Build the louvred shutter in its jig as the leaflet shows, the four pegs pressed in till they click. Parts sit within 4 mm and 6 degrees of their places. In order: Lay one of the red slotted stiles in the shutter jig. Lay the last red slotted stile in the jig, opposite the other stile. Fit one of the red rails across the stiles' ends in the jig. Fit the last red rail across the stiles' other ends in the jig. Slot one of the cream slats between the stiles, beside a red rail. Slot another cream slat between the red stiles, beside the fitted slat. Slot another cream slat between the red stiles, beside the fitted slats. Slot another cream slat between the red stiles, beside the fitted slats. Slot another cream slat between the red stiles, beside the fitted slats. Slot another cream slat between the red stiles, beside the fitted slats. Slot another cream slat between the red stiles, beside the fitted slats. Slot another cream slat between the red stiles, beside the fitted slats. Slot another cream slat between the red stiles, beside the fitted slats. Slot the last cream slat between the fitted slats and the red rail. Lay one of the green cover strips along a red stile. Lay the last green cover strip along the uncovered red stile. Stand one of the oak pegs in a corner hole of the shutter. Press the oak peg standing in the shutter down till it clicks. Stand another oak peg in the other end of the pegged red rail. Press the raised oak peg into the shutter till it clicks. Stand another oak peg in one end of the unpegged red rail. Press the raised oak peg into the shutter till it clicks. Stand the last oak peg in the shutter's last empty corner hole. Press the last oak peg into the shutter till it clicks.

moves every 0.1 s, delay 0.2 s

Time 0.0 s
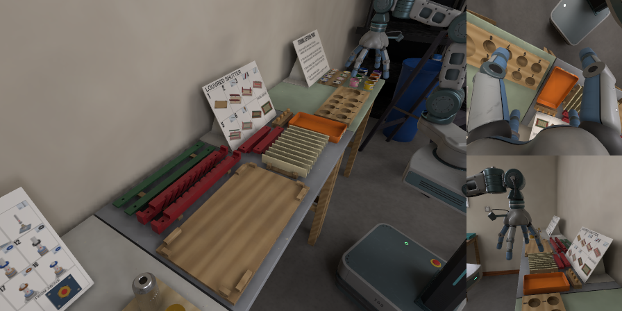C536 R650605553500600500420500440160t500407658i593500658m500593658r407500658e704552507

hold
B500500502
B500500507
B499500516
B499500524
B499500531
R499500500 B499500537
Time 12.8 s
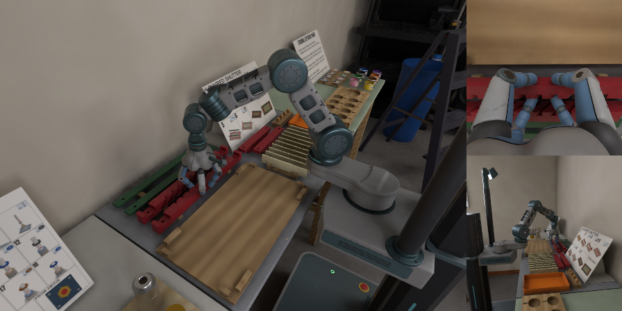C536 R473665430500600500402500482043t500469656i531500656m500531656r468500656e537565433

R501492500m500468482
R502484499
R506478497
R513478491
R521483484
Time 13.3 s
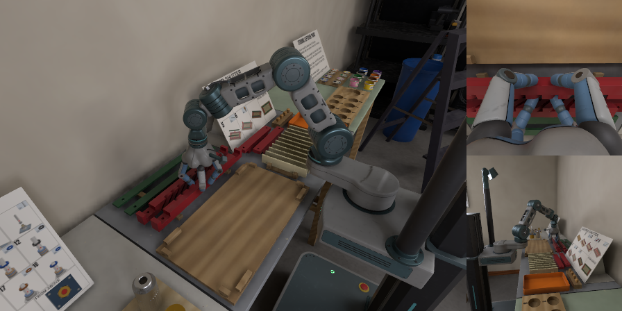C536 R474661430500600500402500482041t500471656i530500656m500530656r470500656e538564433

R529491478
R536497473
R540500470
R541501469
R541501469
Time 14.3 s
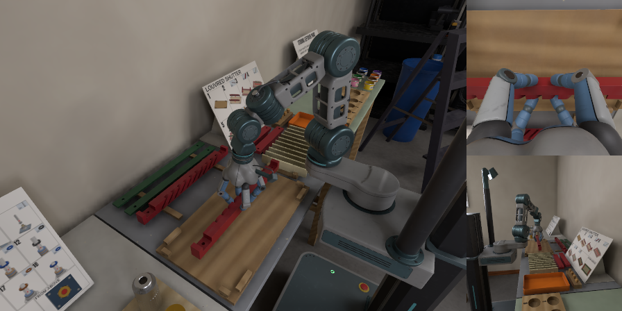C536 R509656401500600500402500482041t500471656i530500656m500530656r470500656e564553427

R533502475
R527504480
R518508487i469499483m500467482r533499482
R510510492i469499483r533499482
R504508496t500521490i468499483r533499482
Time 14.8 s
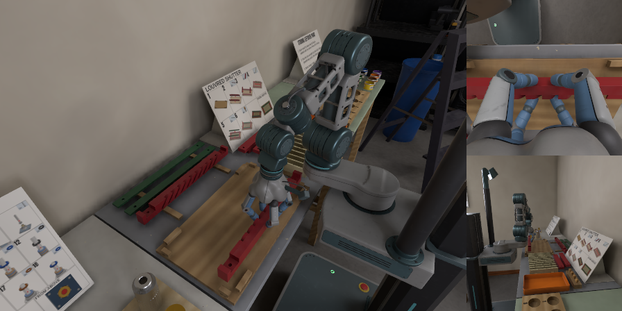C536 R526658388500600500402500482041t500471656i530500656m500530656r470500656e571551427

R502504499i468499483r533499482
Ri468499483r533499482
R500500501i469498483r533499482
Ri469498483r533498482
R500500500i469498483r533498482
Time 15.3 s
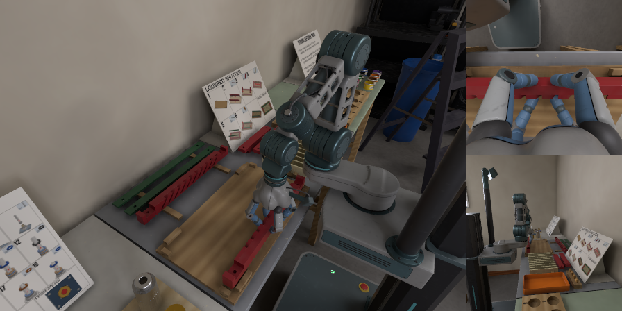C536 R528661386500600500402500482040t500471656i530500656m500530656r470500656e569551425

Ri469498483r533498482
Ri469498483r533498482
Ri469498483r533498482
R500502501500500501500i469498483r533498482e498501503
R500504501501500502500i469498483r533498482e497502502
R500505502i469498483r533498482
R499505500i469498483r533498482
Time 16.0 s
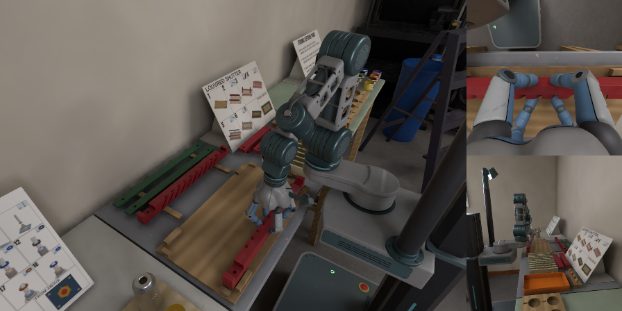C536 R528662386500600500402500482040t500471656i530500656m500530656r470500656e569551425

R500505499t500520491i469498483r533498482
R501505500i469498483r533498482
R500504500i469498483r533498482
R500502500i469498483r533498482
Ri469498483r533498482
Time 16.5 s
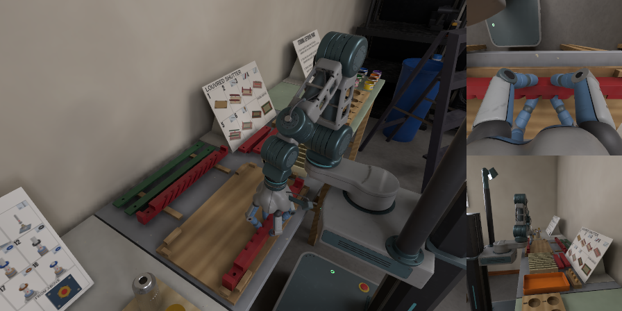C536 R528665386499600501402499482041t500471656i530500656m500530656r470500656e567552424

Ri469498483r533498482
Ri469498483r533498482
R500501500t500515493i476498488m500474487r526498487
Rt500505498i491499497m500491497r509499497
Rt500499500i501500500m500501500r499500500
Rt500497500i503500500m500503500r497500500
Rt500495500i505500500m500505500r495500500
Rt500491501i509500501m500509500r491500500
Rt500490501i510500501m500510500r491500500
Rt500494501i506500501m500506501r494500501
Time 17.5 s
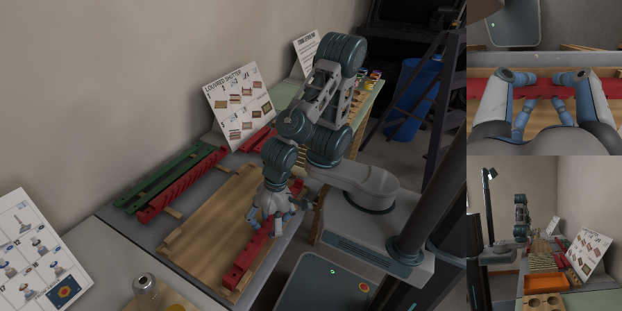C536 R528666386499600501402499482050t500466656i534500656m500535656r465500656e567552423

Rm500502501r498500501
R500497500
R500492501
R498482502
R495474503t500499500i502500500m500501500r499500500
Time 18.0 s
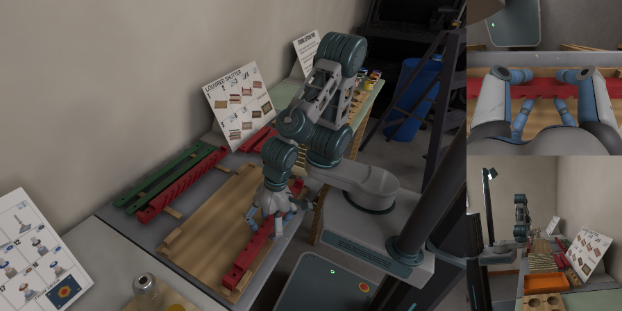C536 R528665386499600501402499482065t500458657i542500657m500542657r458500657e567552424

R487474509
R479479516
R468488523m500501500r499500500
R461495528
R457499531
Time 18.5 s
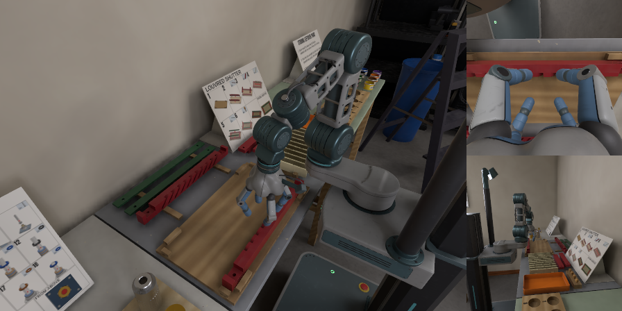C536 R521653392499600501402499482067t500457657i543500657m500543658r457500657e572551429

R456500532500500500500
R455500532
R455500532
R455500532
R456500532
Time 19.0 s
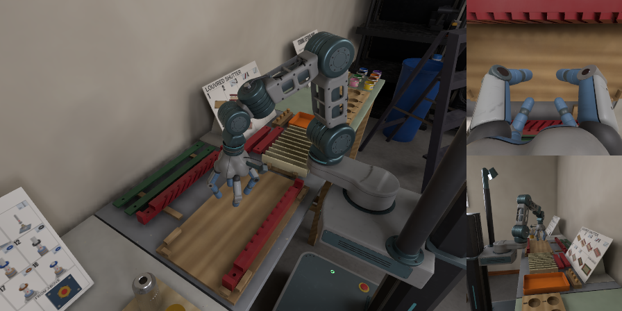C536 R498652409500600500402500481067t500457657i544500657m500543658r457500657e561554429

R455500532500500500500
R455500532
R456500531
R458501530
R464503526
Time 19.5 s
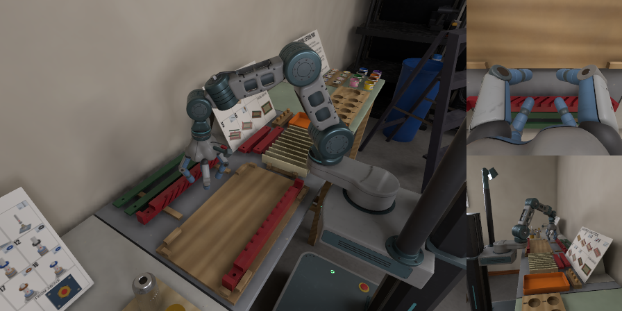C536 R475652428501600500402501481067t500457657i544500657m500543658r457500657e544560432

R470506520
R481511513
R489515506
R495512502
R499507500
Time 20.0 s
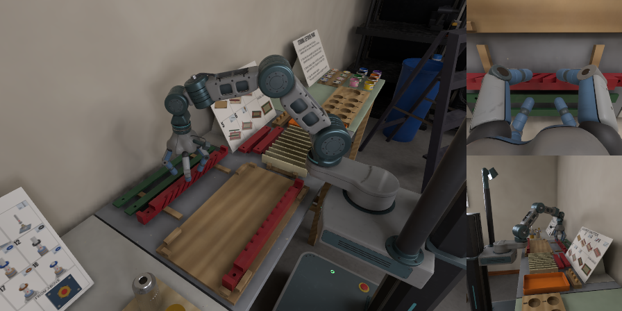C536 R461656440501600500402501481067t500457657i544500657m500543658r457500657e530570436

hold
hold
hold
R500504500e500505504
R500508500e499505503
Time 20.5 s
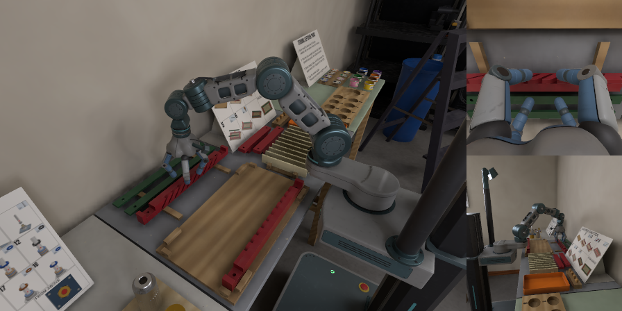C536 R460659440500600500402500481067t500457657i544500657m500543658r457500657e529571436

R500514500
R500517499499500500500
R500514499
R501508501
R500503500
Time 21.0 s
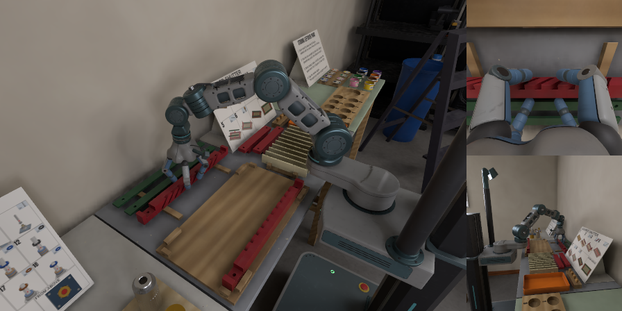C536 R460665440500600500402500481067t500457657i544500657m500543658r457500657e527574437

R500501499
hold
Rt500505500i495500500m500494500r506500500
R500500500t500511500i489500500m500488500r512500500
Rt500511500i489500500m500488500r512500500
Rm500497500r503500500
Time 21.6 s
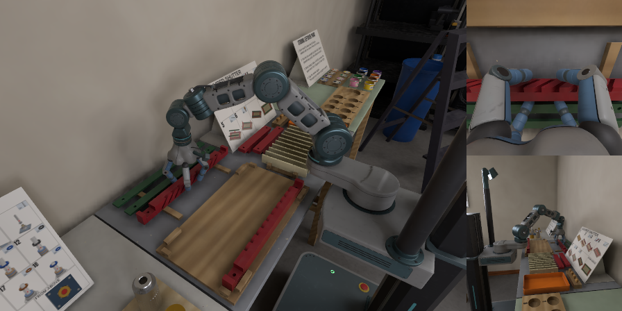C536 R460666440500600500402500482065t500458657i543500657m500542658r458500657e527574437

Rt500503499i493500498m500491497r509500497
Rt500512494i480500491m500478490r522500490
Rt500521489i468500482m500465481r535500481
Rt500521490i467500482r533500482
Rm500468482
